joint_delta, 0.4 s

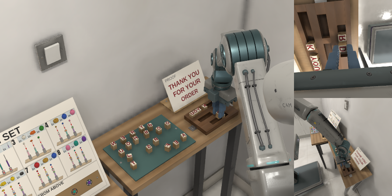R joints 31 51 -9 84 10 47 47, 534 -356 45, 0 0 -100, -100 2 0, 16. Torso joints 525. Base. Camera -171 533 1056, 59 -48 -64, -65 -76 -3

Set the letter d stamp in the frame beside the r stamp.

R500504500500500497500484 B500500500
